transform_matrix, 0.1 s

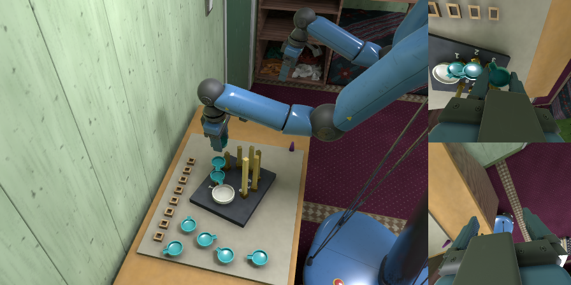R 523 -200 153, 17 0 -98, 0 -100 0, 94. L 579 257 136, -2 -18 -98, 9 -98 18, 44. Camera 175 1003 935, 36 -63 -69, -88 -47 -3
right matrix: 0.985 0.004 0.173 0.523 0.003 -1.000 0.004 -0.200 0.173 -0.003 -0.985 0.153; gripper: 0.094
left matrix: 0.996 0.090 -0.022 0.579 0.085 -0.980 -0.181 0.257 -0.038 0.179 -0.983 0.136; gripper: 0.044

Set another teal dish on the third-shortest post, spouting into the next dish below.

right matrix: 0.985 0.004 0.174 0.523 0.003 -1.000 0.004 -0.200 0.174 -0.003 -0.985 0.153
left matrix: 0.970 0.241 0.009 0.568 0.238 -0.950 -0.200 0.264 -0.040 0.196 -0.980 0.142; gripper: 0.034
